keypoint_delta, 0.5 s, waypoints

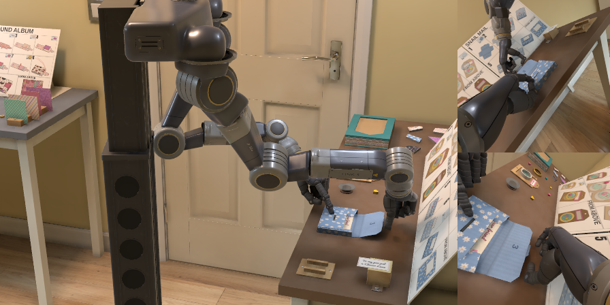R 412 840 1526, -4 100 -4, 40 5 92, 24, tips 16 20 107, 17 74 107, 6 44 74, -10 40 66, -22 39 60. L 233 850 1645, 18 97 -18, -70 26 67, 0, tips 32 -78 94, 28 -111 121, 5 -40 64, -10 -38 58, -22 -38 54. Base. Camera 857, 0 38 92, 100 1 0

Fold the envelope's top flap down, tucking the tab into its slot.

R498491506469493489499503479t501500500i500500500m500500500r500500500l501500499 L503502500491503505498501499t500500500i500505502m500500500r500500500l500501501 B500500500
